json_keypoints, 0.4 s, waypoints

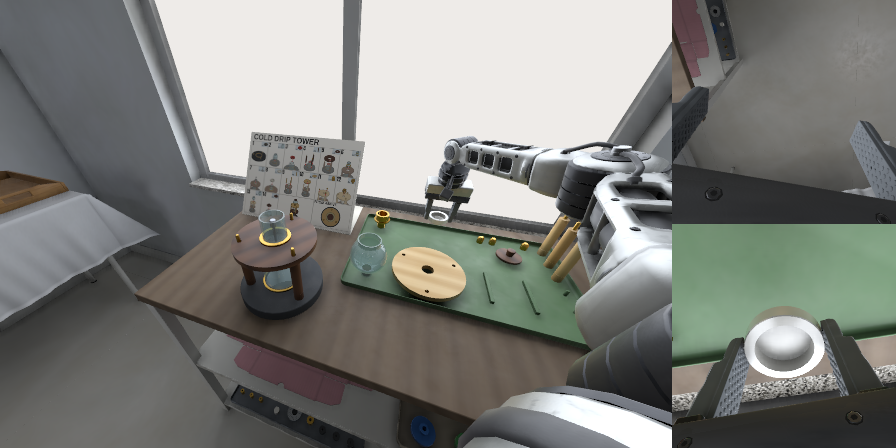R 464 -612 89, 10 -10 -99, 72 69 0, 56. L 307 274 471, 0 -1 -100, -34 94 -1, 110. Base. Head -31 35. Camera 116 -45 465, 71 -42 -57, -51 -86 0
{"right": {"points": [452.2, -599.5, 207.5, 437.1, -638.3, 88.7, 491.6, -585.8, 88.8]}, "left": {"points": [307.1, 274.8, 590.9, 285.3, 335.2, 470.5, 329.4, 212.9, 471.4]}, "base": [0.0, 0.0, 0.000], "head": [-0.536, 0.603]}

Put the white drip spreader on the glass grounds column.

{"right": {"points": [469.4, -465.6, 265.9, 458.3, -499.8, 147.0, 504.1, -455.7, 147.1]}, "left": {"points": [307.1, 275.0, 590.9, 285.4, 335.3, 470.4, 329.5, 213.1, 471.3]}, "base": [0.0, 0.1, 0.000]}
